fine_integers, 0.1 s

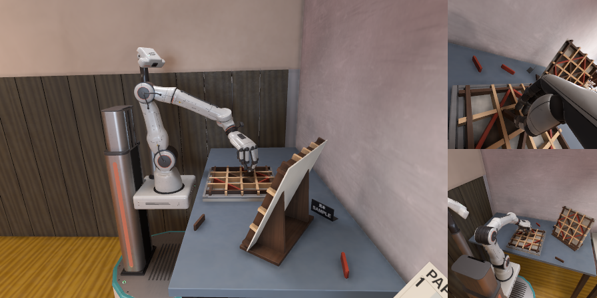R 500 -66 82, 6 -6 -100, 68 -72 8, 12, tips 21 50 176, 33 83 178, 9 83 178, -14 58 89, -31 56 80. Base. Camera 428 -1278 554, -4 96 -29, 100 3 -3
49994,-6611,8169,28477,11329,538,1235,2108,4955,17634,3333,8299,17807,903,8340,17799,-1383,5824,8948,-3053,5600,7998,0,0,0

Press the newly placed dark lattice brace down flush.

50548,-8003,8370,28446,11307,562,1217,2113,4937,17636,3331,8224,17807,901,8352,17797,-1383,5824,9248,-3062,5588,8158,-1,2,0
